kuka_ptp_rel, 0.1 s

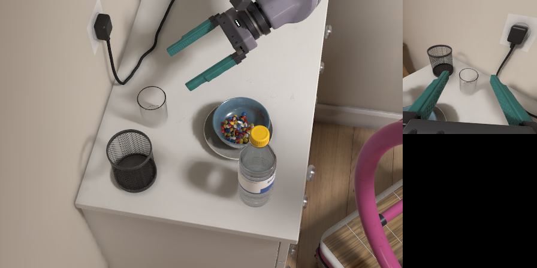R joints -3 74 59 113 -6 -34 133, 606 503 988, 16 92 -35, 98 -17 -2, 80. Camera -31 846 1933, 45 -26 -86, -56 -83 -4

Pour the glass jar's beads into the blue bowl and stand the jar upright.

PTP_REL {A1 -0.08, A2 0.00, A3 0.00, A4 -0.04, A5 0.07, A6 -0.04, A7 -0.01}
